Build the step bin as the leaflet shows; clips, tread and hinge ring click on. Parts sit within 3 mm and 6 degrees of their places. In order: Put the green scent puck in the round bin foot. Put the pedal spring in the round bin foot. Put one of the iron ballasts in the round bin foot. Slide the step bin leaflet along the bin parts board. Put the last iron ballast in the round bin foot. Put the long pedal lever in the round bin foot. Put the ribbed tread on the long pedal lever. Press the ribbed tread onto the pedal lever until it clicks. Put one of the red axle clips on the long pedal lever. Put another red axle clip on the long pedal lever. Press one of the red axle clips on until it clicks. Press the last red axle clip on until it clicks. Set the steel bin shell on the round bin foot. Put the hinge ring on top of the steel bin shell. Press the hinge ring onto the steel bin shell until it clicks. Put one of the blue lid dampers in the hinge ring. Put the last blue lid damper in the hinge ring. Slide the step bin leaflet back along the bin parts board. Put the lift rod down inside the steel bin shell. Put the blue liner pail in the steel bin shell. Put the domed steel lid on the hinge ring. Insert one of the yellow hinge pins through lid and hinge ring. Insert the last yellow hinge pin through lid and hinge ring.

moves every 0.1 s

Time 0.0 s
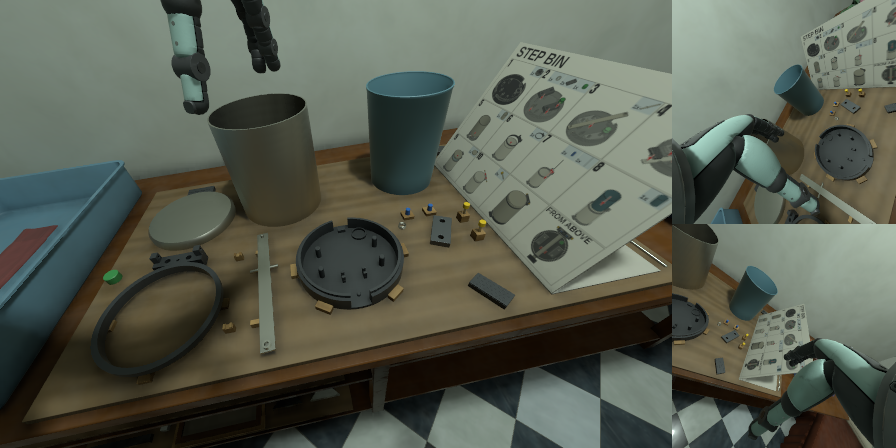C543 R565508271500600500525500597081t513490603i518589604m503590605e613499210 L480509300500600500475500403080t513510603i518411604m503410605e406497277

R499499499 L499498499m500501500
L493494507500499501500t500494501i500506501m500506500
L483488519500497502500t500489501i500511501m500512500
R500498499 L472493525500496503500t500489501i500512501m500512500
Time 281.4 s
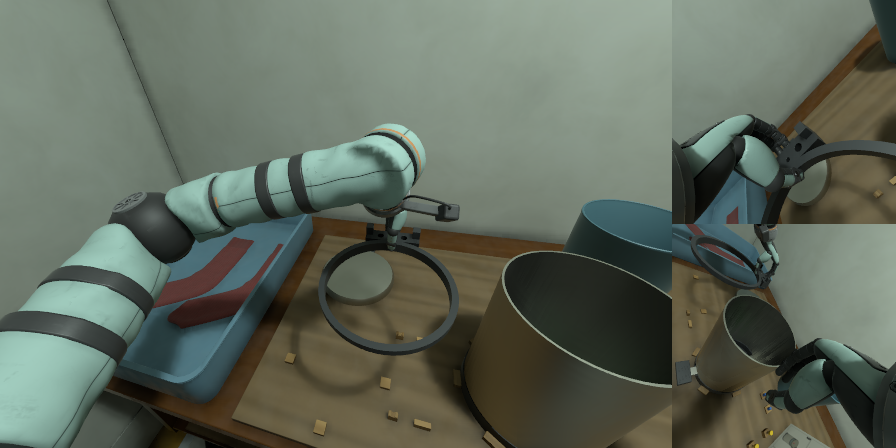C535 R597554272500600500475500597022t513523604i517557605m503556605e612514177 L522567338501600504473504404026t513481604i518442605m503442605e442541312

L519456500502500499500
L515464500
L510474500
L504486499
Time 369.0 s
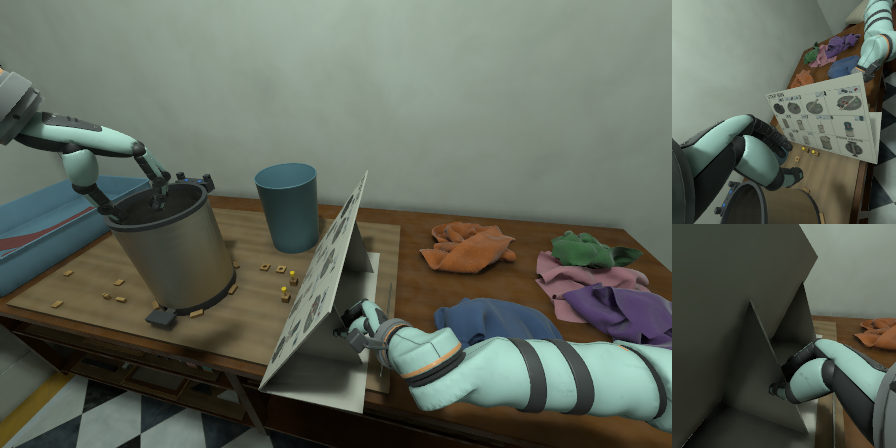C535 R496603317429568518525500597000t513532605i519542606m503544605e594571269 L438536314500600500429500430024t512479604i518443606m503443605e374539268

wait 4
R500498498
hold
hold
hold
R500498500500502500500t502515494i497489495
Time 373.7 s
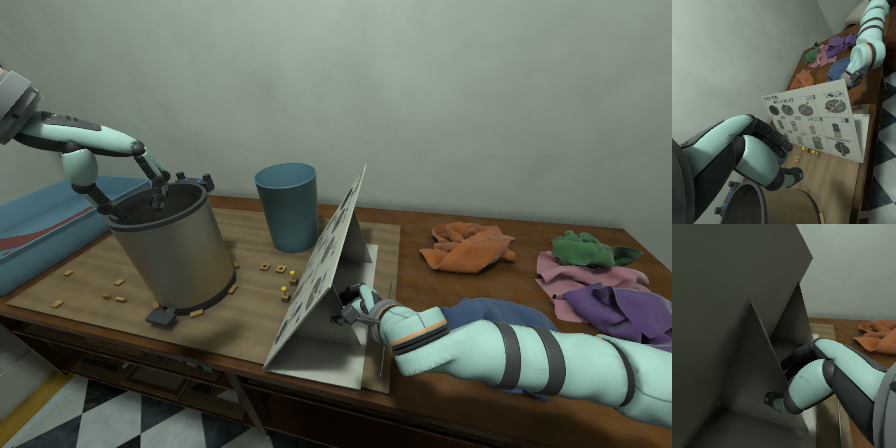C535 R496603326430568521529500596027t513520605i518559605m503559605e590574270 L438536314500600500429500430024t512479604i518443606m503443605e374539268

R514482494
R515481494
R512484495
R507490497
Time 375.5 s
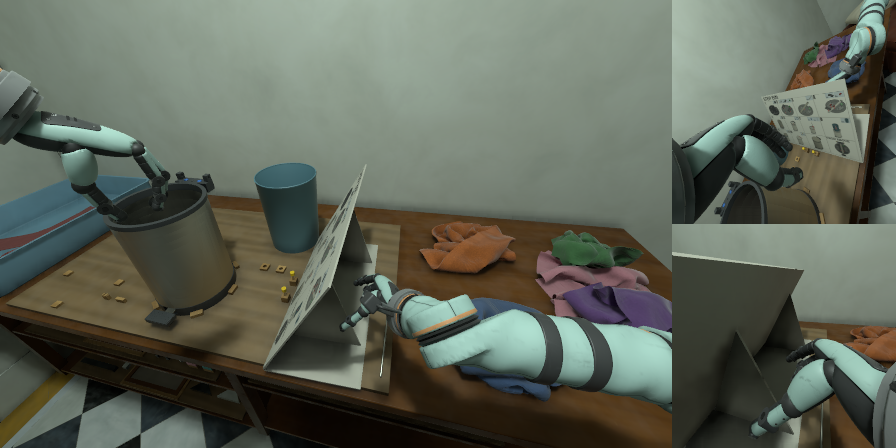C535 R502595324429568521529500596060t512490603i513589604m505536564e596568268 L438536314500600500429500430024t512479604i518443606m503443605e374539268

R501497499501497498500t500508500i500490499
R501495499503492496500t500512497i500484491e503487501
R500494499504487494500t500515490i500484488
R500493500504485492500t500513487i500489488
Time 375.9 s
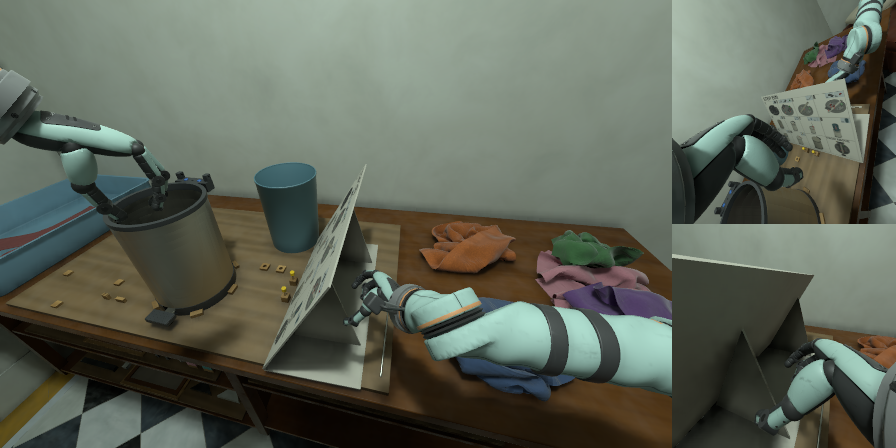C535 R502594324431570518521496598044t513499603i513575600m505536563e597564268 L438536314500600500429500430024t512479604i518443606m503443605e374539268

R500492500505484491500t501511489i501490494
R500493499505484492500t501511494i501489498
R501494500505484492500t501510498i501495500
R501494500505484492500t500505499i500495500
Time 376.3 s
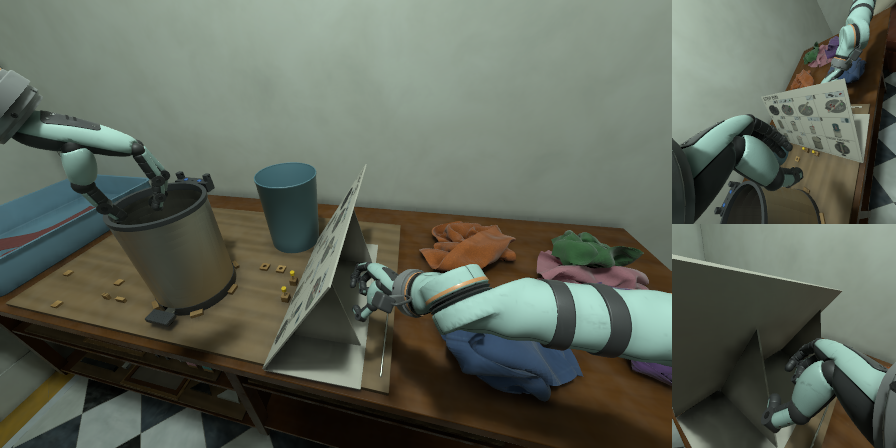C535 R502592324439579506492487599021t514515591i514561591m505536563e598555268 L438536314500600500429500430024t512479604i518443606m503443605e374539268

R501495500504484491500t500502500i500497500
R502497501504484491500
R503500501505484492500t500501500
R505503501505483492500t500502500
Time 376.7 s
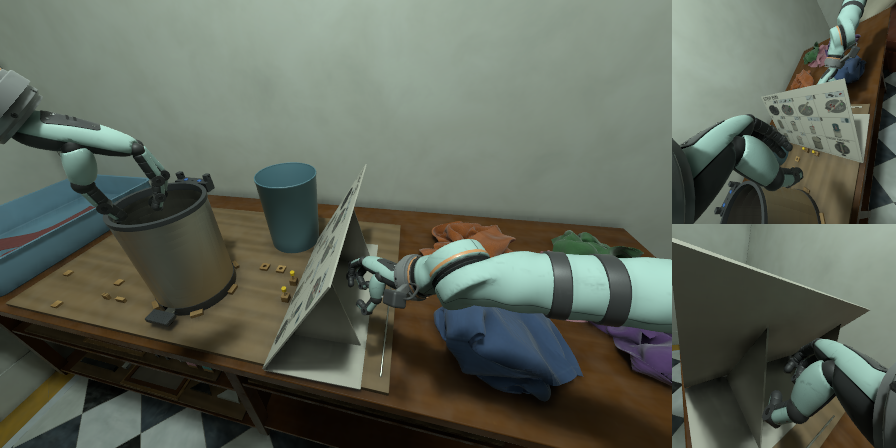C535 R503592325449586498467483593017t514518591i514559591m505536563e597545269 L438536314500600500429500430024t512479604i518443606m503443605e374539268

R507506503505483491500i500497499m500500499
R509509505505484491500i500500501
R510512505505484491500t500502500i500498500
R511514506505484491500t501501500i500501500
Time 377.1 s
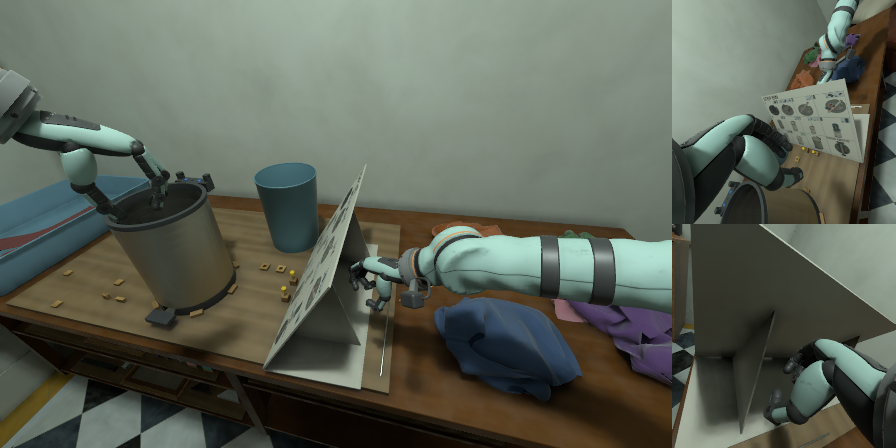C535 R506595327461592493445483582015t513519591i514557592m505536562e595542270 L438536314500600500429500430024t512479604i518443606m503443605e374539268

R513515506505484492500i500501500
R514516506505483492500
R514516507505483491500
R514517507506484491500
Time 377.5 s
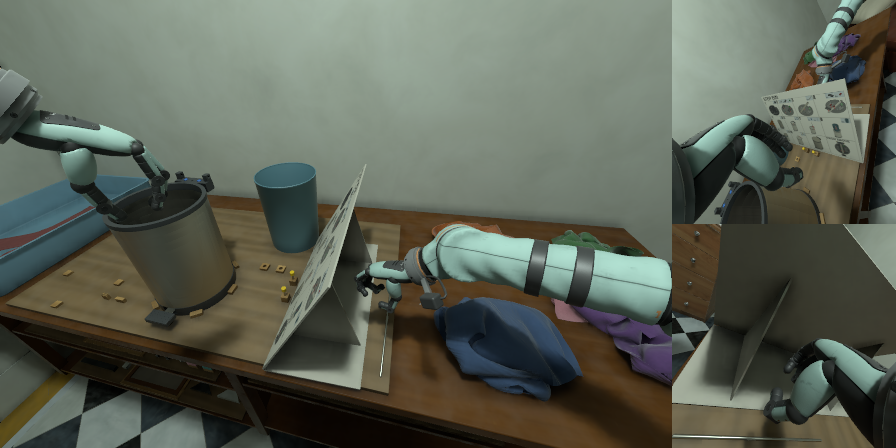C535 R513604331477597492422487562014t514520591i514558592m505536562e594553271 L438536314499600500429500430024t512479604i518443606m503443605e374539268

R513517507506484492500
R514517507505484492500
R514517507505485491500
R513517506505485491500
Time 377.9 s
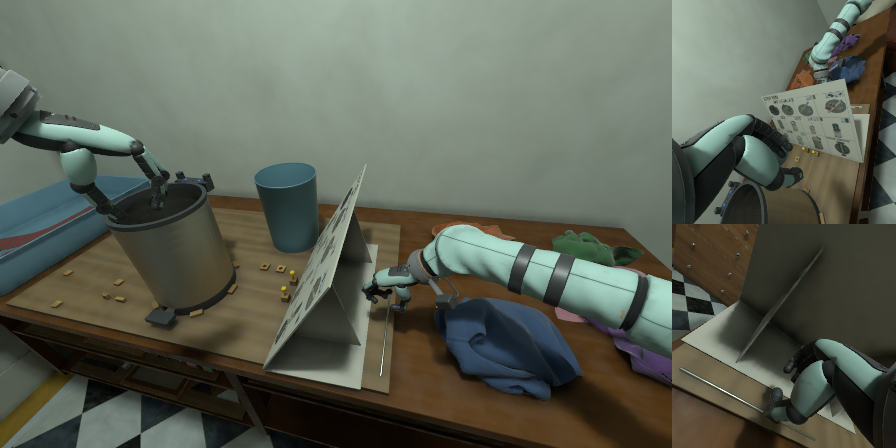C535 R519613334491599495409493540014t514520591i514558592m505536562e590560273 L438536314500600500429500430024t512479604i518443606m503443605e374539268

R510515505504487493500
R506515502503491495500
R503510500502495497500
R501503499501498498500
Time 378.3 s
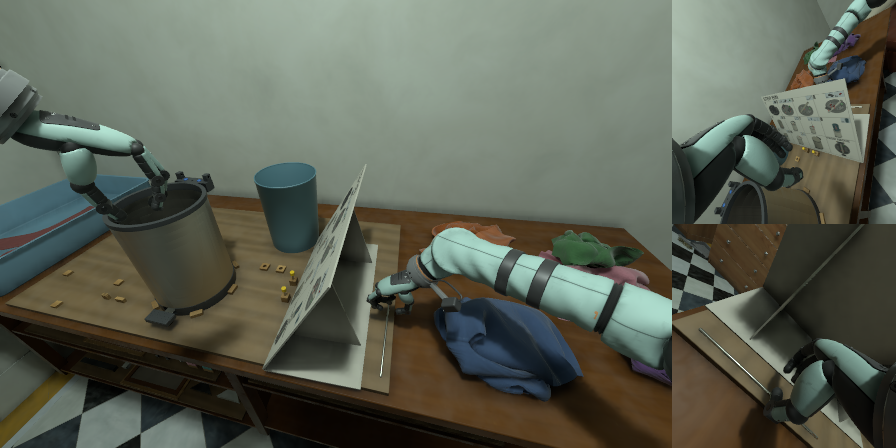C535 R522619336499600499403499526014t514520591i514558592m505536562e587564274 L438536314500600500429500430024t512479604i518443606m503443605e374539268

R501499499501499499500
hold
hold
R500507498t500504500i500497500
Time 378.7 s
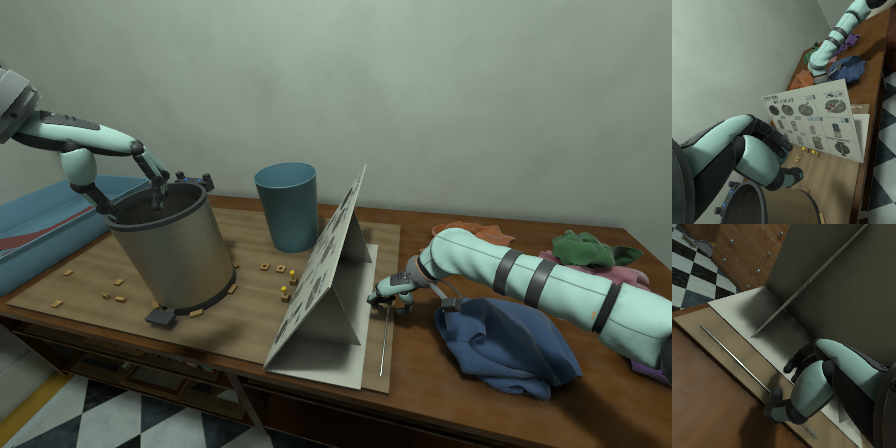C535 R522620336500600500403500525014t514520591i514558592m505536562e587564274 L438536314500600500429500430024t512479604i518443606m503443605e374539268

R499515498t500503499i500497499e495508501
R499516498t500502500i500498500e494508501
R499514499i500499500
R500512499t500502499i501496499m500500499
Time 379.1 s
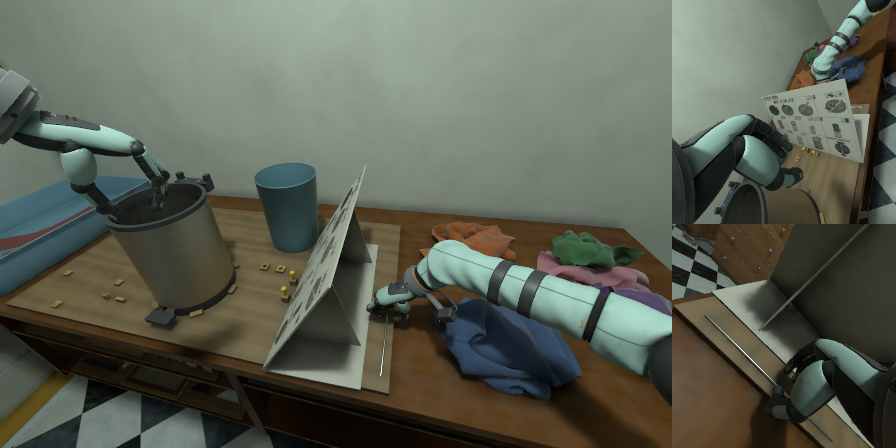C535 R522626336500600499403500525011t514523590i514556591m505536562e585568274 L438536314500600500429500430024t512479604i518443606m503443605e374539268

R501510498t500502500i500498500m500500501
R501506498501500500500t500502499i500497499m500501500
Rt500500501i500500501m500501501
Rt500501500i500499500
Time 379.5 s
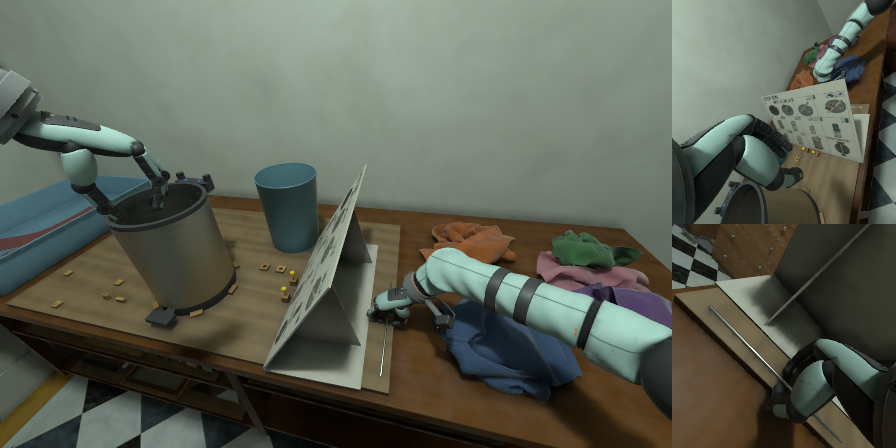C535 R522630336500600500403500525008t515525590i515553591m505536562e585570274 L438536314500600500429500430024t512479604i518443606m503443605e374539268

Rt500503499i500496499m500500498
Rt501506498i501493498m500500497
Ri501494498
Rm500500497
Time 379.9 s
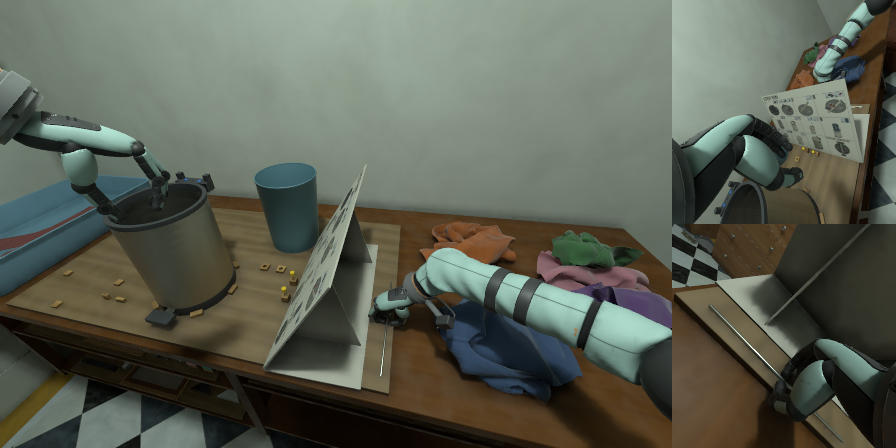C535 R522630336500600500403500525000t515530588i516548589m505537559e584570274 L438536314500600500429500430024t512479604i518443606m503443605e374539268

Ri500498500m500500497
Rt500501500
Rt500501500i500498500m500500497
Rt499501502i500499502m500500506
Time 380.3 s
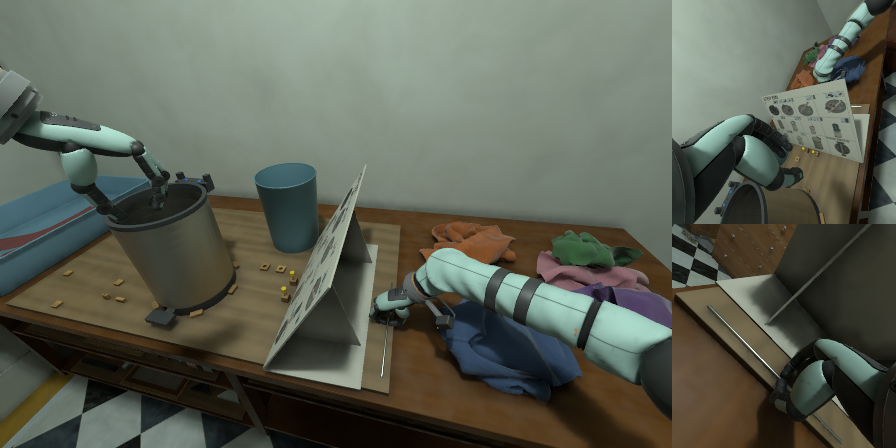C535 R522630336500600500403500525000t515531588i516546589m505537556e585570274 L438536314500600500429500430024t512479604i518443606m503443605e374539268

Rt499502502i500498502m500500506
Rt499503502i500498502
R500497499t500499500i500501500
R501494499t500502498i500499498m500500499
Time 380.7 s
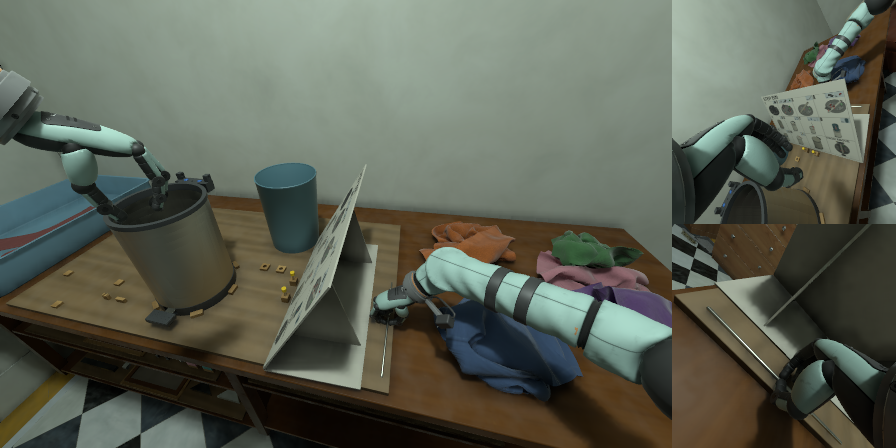C535 R522630336500600500403500525000t515532591i516545592m505537562e585570274 L438536314499600500429500430024t512479604i518443606m503443605e374539268

R501490499t501503497i501497497m500500497
R500487499t501504498i501496499
R500486498i500497500m500500497
R501485498t500502502i500498502m500500503
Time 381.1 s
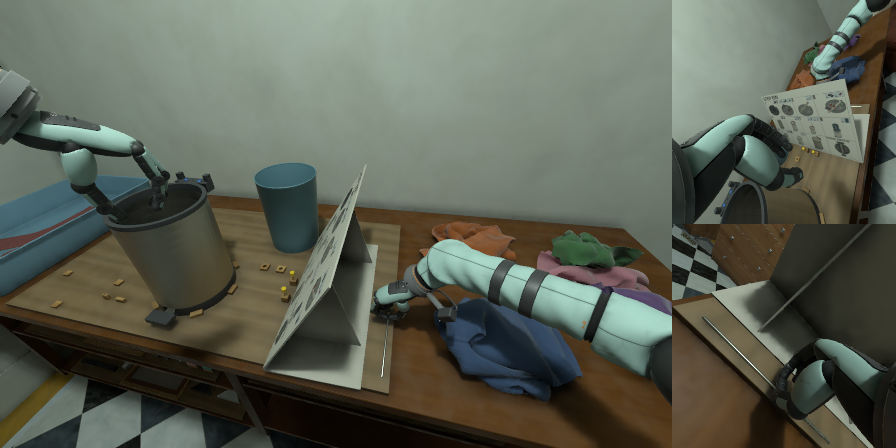C535 R522625336500600500403500525000t515534589i516543590m505537559e586567274 L438536314500600500429500430024t512479604i518443606m503443605e374539268

R501489499
R500495499t500503501i500499501
Rt500502499i500498499m500500501
R501498498t500503498i500497498m500500498
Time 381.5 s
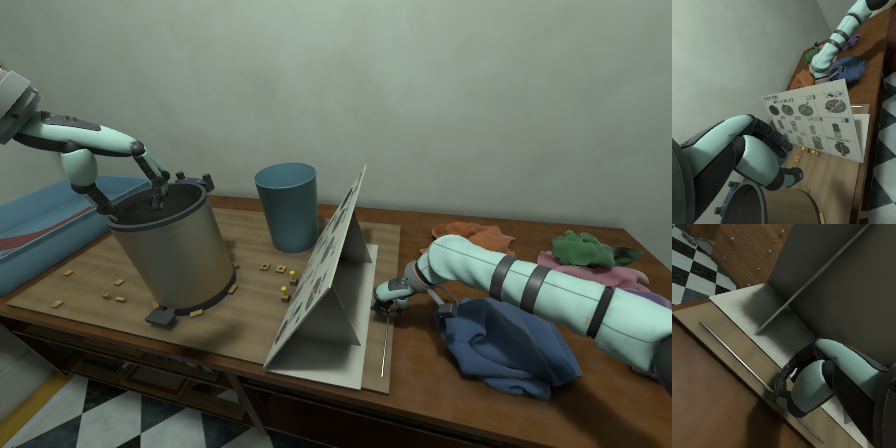C535 R522623336500600500403500525000t515534591i516544592m505537562e586566274 L438536314500600500429500430024t512479604i518443606m503443605e374539268

R501498498m500500497
hold
Rm500500498
R501501499500500501500t500500499i500499499
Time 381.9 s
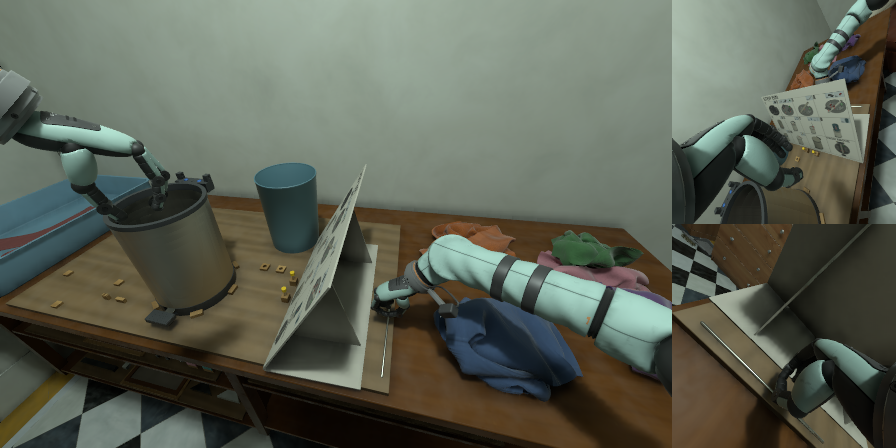C535 R522623336500600500403500525000t514534591i516543592m506537559e586566274 L438536314500600500429500430024t512479604i518443606m503443605e374539268

R502505499500500502500t500495500i499505500m500500501
R502507498501500502500t500492500i499510500m500500503
R502507498501500502500t500492500i499510500
R502505499
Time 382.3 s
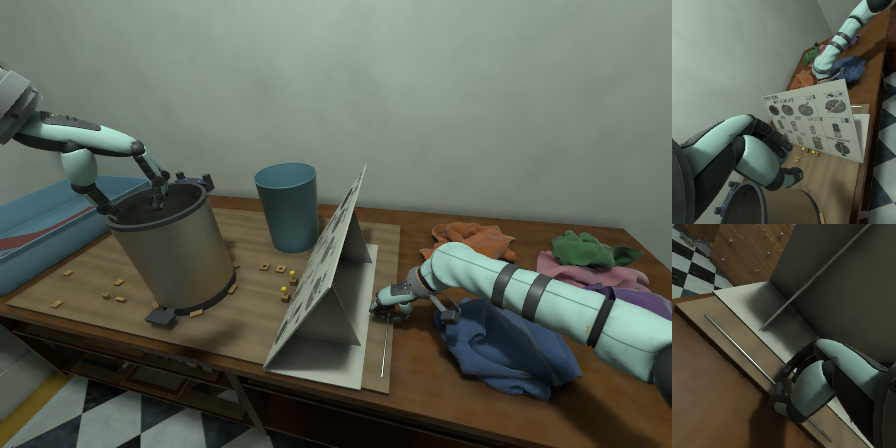C535 R522626336497600501403497525005t514527590i515552592m506537562e587569273 L438536314500600500429500430024t512479604i518443606m503443605e374539268

R501501499500500501500
hold
R500498499
hold
hold
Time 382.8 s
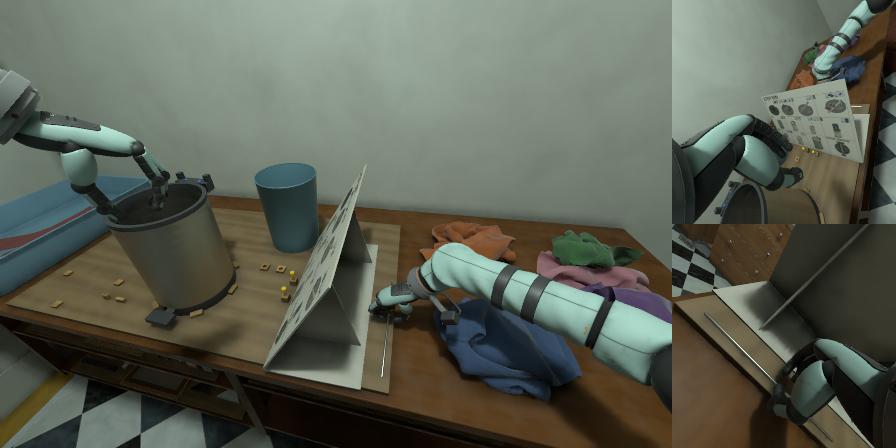C535 R522627336497600501403496525008t514525590i515554592m506537562e586570273 L438536314500600500429500430024t512479604i518443606m503443605e374539268

R500502498
R500505498
R500506499
R501506499
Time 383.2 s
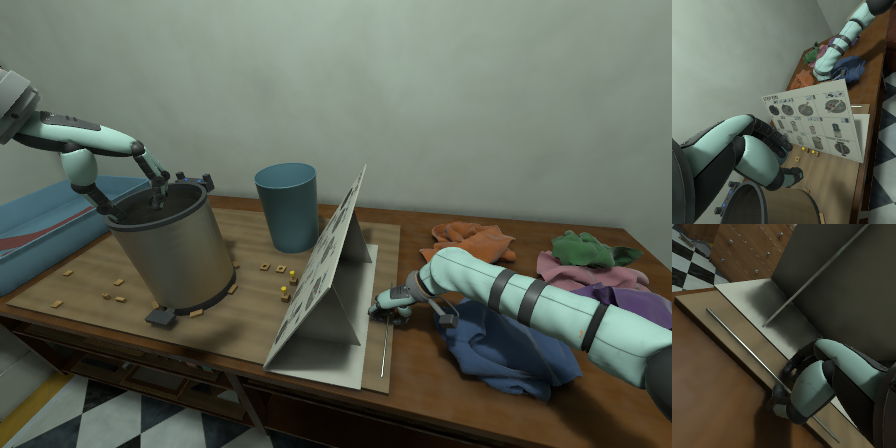C535 R522629336496600501403496525008t514525590i515554592m506537562e586571273 L438536314500600500429500430024t512479604i518443606m503443605e374539268

hold
hold
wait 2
Rt500504500i500495500
hold
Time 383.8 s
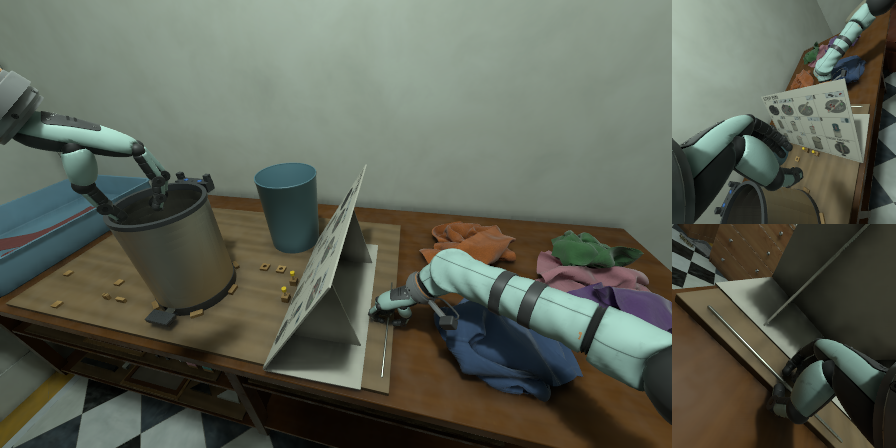C535 R522630336496600501403496525006t514527590i515552592m506537562e586572273 L438536314500600500429500430024t512479604i518443606m503443605e374539268

hold
R500499499i500495500
Rt500502500
Ri500495500
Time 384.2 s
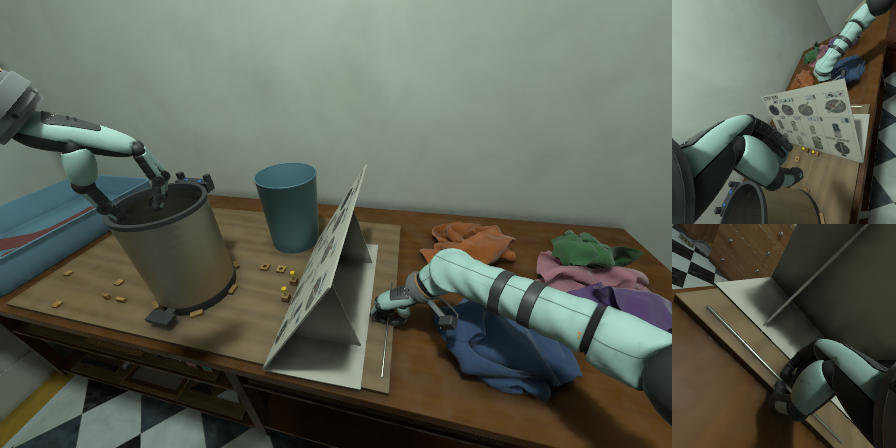C535 R522630337496600501403496525000t514529590i515548592m506537562e585572273 L438536314500600500429500430024t512479604i518443606m503443605e374539268

Rt500503500i500495500
Rt500503500
Rt500504500i500498500
Rt500499500
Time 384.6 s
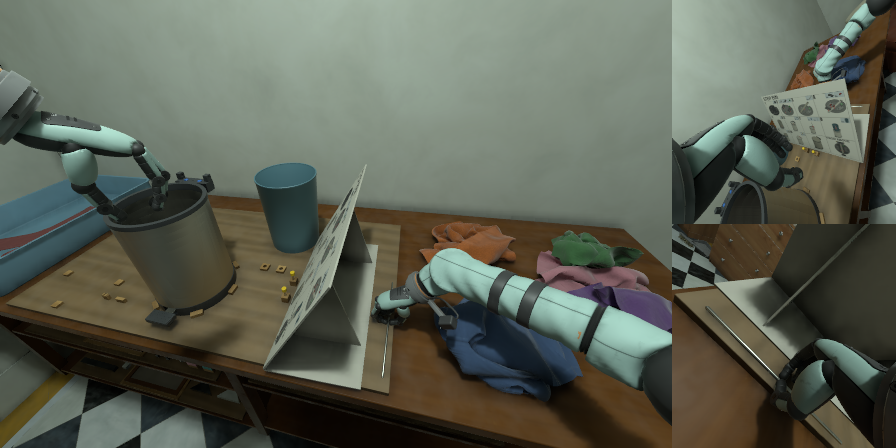C535 R522630337496600501403496525000t514532591i516545592m506537562e585572273 L438536314500600500429500430024t512479604i518443606m503443605e374539268

Rt501501499i501497499
Rt501502498i501496498m500500497
hold
Rt500504498i500496498
Rm500500497
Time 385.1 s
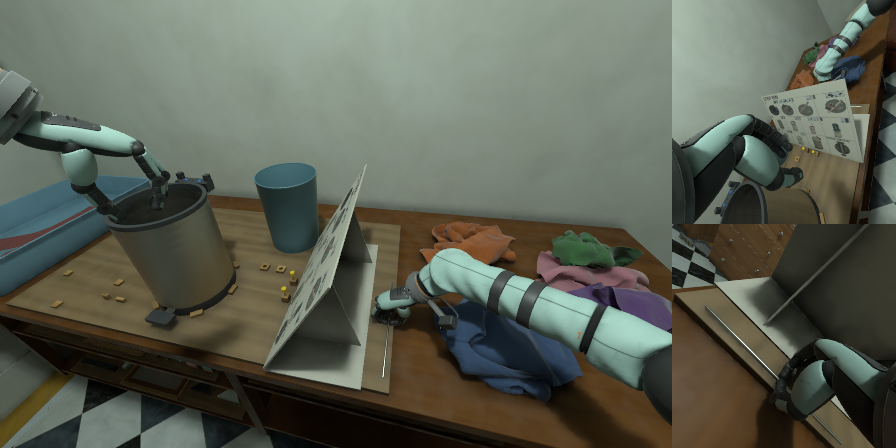C535 R522630336497600501403496525000t515532590i516544591m506537559e585572273 L438536314500600500429500430024t512479604i518443606m503443605e374539268

hold
Rm500500497
R501497499m500500497
R501494499
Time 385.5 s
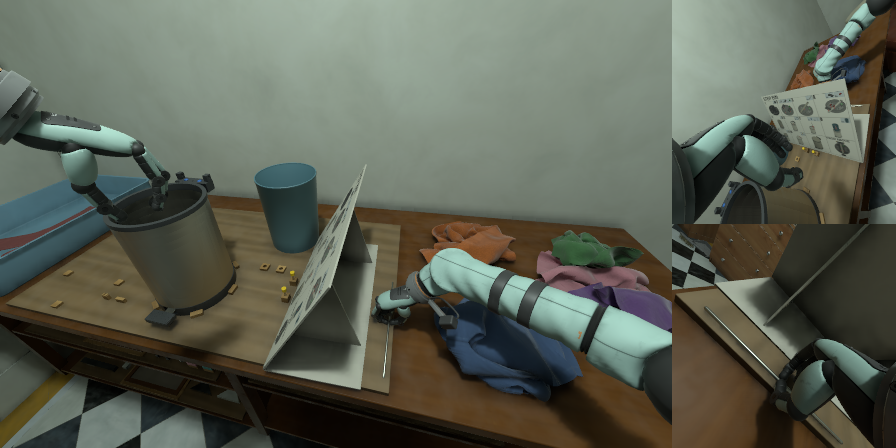C535 R522630337497600501403497525000t515532590i516544592m506537556e586572273 L438536314500600500429500430024t512479604i518443606m503443605e374539268

R501490498
R500487498m500500498
R500486498
R500486499
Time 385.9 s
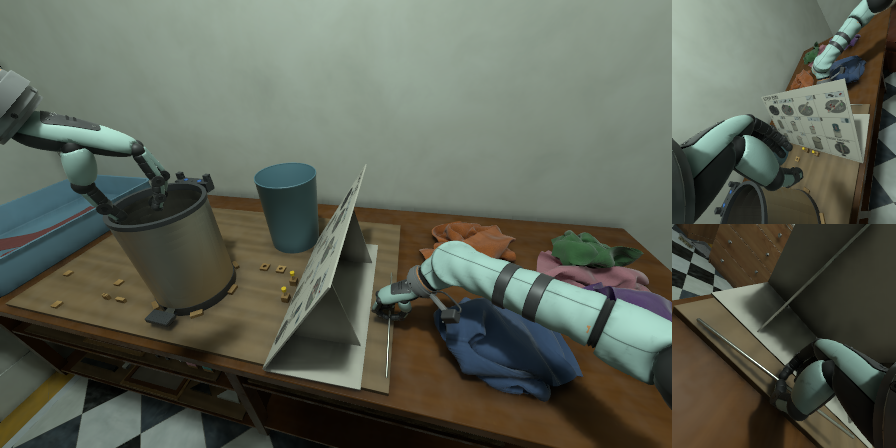C535 R522625336497600501403496525000t514532590i516544592m506537553e587569273 L438536314500600500429500430024t512479604i518443606m503443605e374539268

R500488499
hold
hold
hold
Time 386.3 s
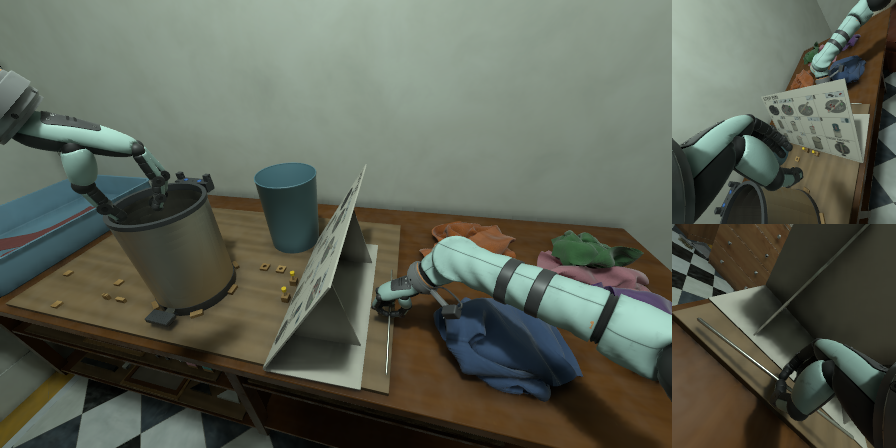C535 R522623336497600501403496525000t514532590i516544592m506537553e587568273 L438536314500600500429500430024t512479604i518443606m503443605e374539268

Li500498500
Lt500507502i500491502m500495501
Lt500518502i501480502m501484502
Lt501527500i502476500m501474501
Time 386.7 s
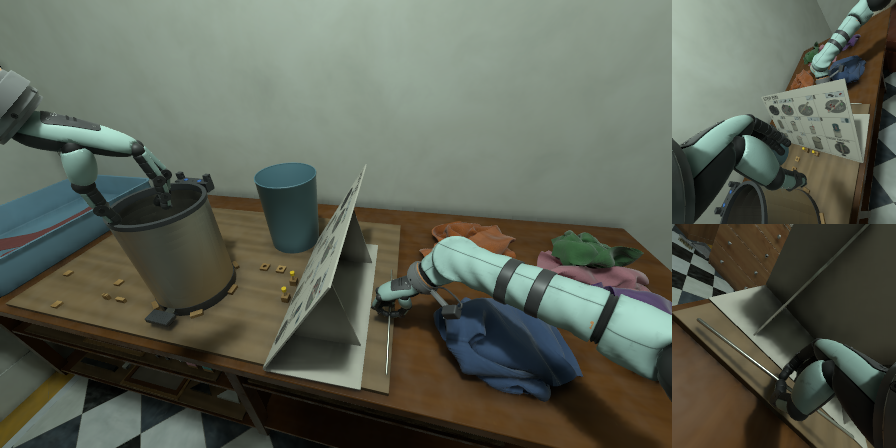C535 R522623336497600501403496525000t514532590i516544592m506537553e587568273 L438536314500600500429500430046t512490606i518429608m504433607e374539268

Lt501525498i502478497m502473499
hold
Li501493498
hold
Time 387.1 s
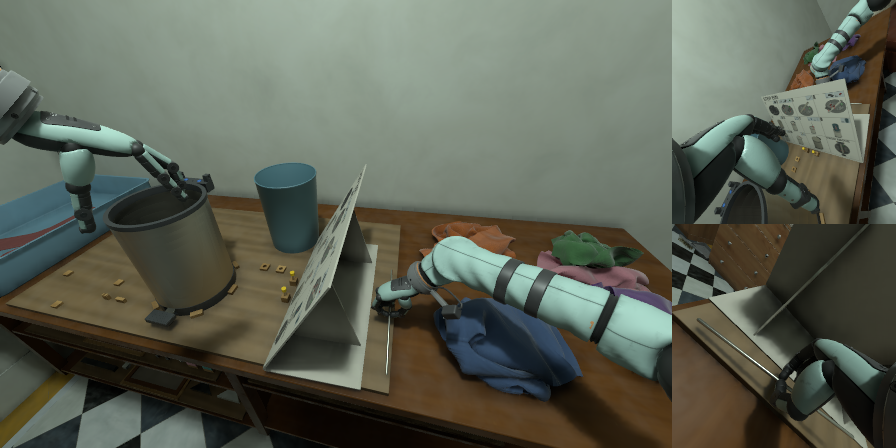C535 R522623336497600501403496525000t514532590i516544592m506537553e587568273 L438536314500600500429500430080t513510603i520412605m505411606e374539268

hold
R501495499
R501479499499500501500
R501463498498501502500e504480502
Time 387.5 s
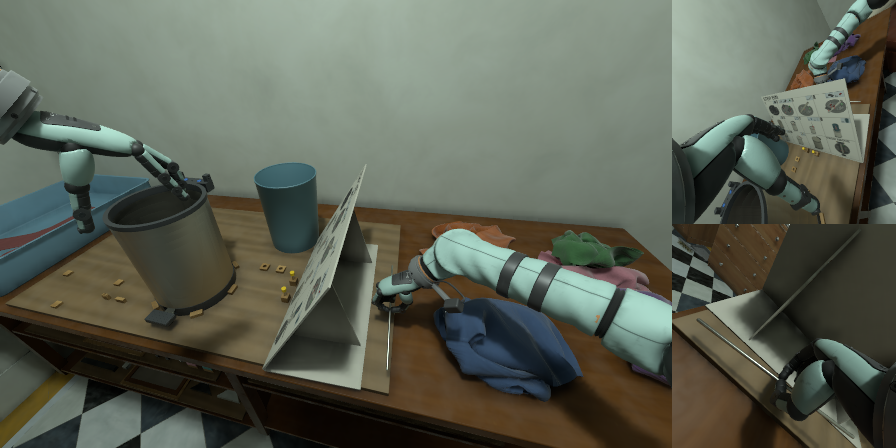C535 R522617336496600500403496525000t514532590i516544592m506537553e588566273 L438536314500600500429500430080t513511603i520411604m505411605e374539268

R500453495498502503500e507474500
R499449492497503504500e509475498
R498449486496503505500i501495497m500501499e510475497
R497451481496503505500
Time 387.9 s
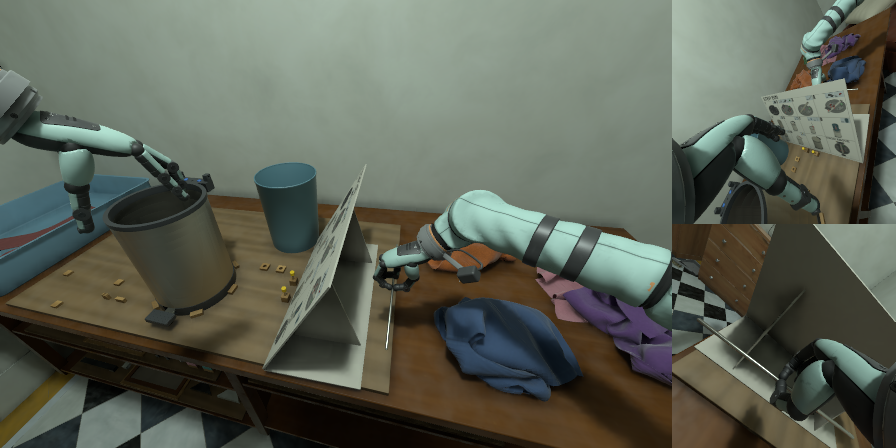C535 R521595332489599496405491530000t514532590i516544592m506537553e592554272 L438536314500600500429500430080t513511603i520411604m505411605e374539268

R496452478496503505500
R496454475495504505500
R496454475494504506500
R495454475494504507500
